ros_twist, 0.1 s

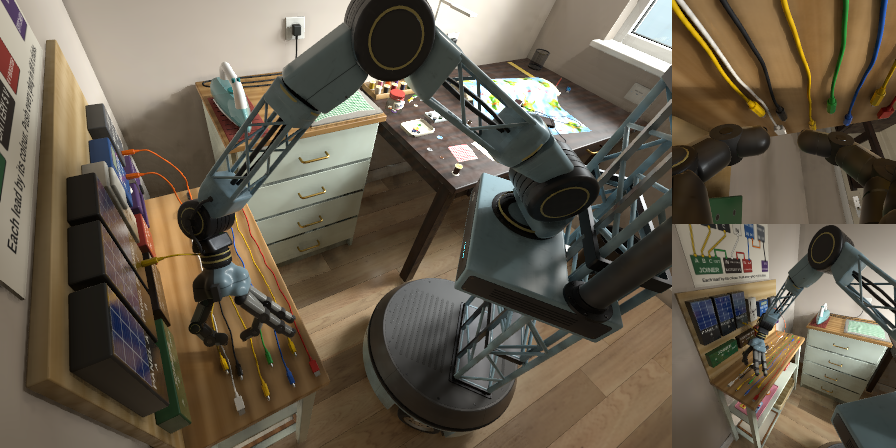R 579 498 794, -42 47 -78, -83 -55 12, 24, tips 0 -25 158, 30 123 158, 0 22 160, -30 122 159. Base. Camera 335 702 1519, 18 -64 -75, -92 -37 10

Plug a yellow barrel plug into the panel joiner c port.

twist: {linear: {x: 0.042, y: 0.050, z: -0.003}, angular: {x: 0.00, y: 0.00, z: 0.00}}
gripper: {position: 0.024}
thumb: {thumb_x: 0.000, thumb_y: 0.000, thumb_z: 0.000}
index: {index_x: 0.000, index_y: 0.000, index_z: 0.000}
middle: {middle_x: 0.000, middle_y: 0.000, middle_z: 0.000}
ring: {ring_x: 0.000, ring_y: 0.000, ring_z: 0.000}
cmd_vel: {linear: {x: 0.000, y: 0.000}, angular: {z: 0.00}}
